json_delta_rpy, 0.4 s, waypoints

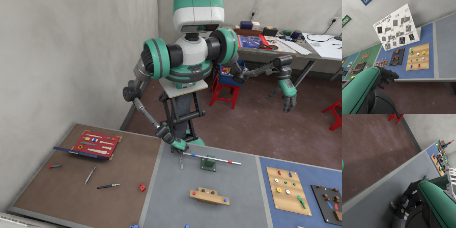R 314 -175 777, 24 -7 -97, 31 95 1, 18, tips 17 23 106, 17 70 107, 7 43 74, -10 40 66, -22 39 59. L 397 358 1086, 1 0 -100, -100 0 -1, 96, tips 15 12 123, 21 -106 124, 4 -106 125, -13 -107 122, -28 -104 102. Base. Camera 711 -427 1659, -61 28 -74, 40 92 2

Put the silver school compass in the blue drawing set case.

{"right": {"position": {"x": -0.3, "y": -0.2, "z": 3.3}, "rotation": {"roll": -0.1, "pitch": 0.1, "yaw": 0.0}, "grip": 0.09, "thumb": {"thumb_x": 0.8, "thumb_y": 6.9, "thumb_z": -0.1}, "index": {"index_x": 0.8, "index_y": -5.0, "index_z": 0.4}, "middle": {"middle_x": 0.0, "middle_y": 0.5, "middle_z": -0.5}, "ring": {"ring_x": 0.0, "ring_y": -0.1, "ring_z": 0.0}, "little": {"little_x": 0.3, "little_y": -0.2, "little_z": -0.1}}, "left": {"position": {"x": 0.3, "y": -0.1, "z": 0.1}}}
